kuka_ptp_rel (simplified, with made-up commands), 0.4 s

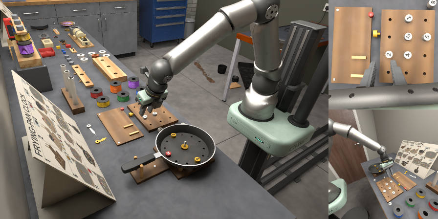R joints -9 28 -23 104 -15 44 83, 547 -158 73, 4 -37 -93, -99 -12 0, 29. Torso joints 451. Camera 915 482 600, -48 -67 -57, -84 54 6

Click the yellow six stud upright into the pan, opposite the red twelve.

PTP_REL {A1 0.13, A2 13.29, A3 -7.55, A4 -17.78, A5 8.90, A6 20.97, A7 25.12}
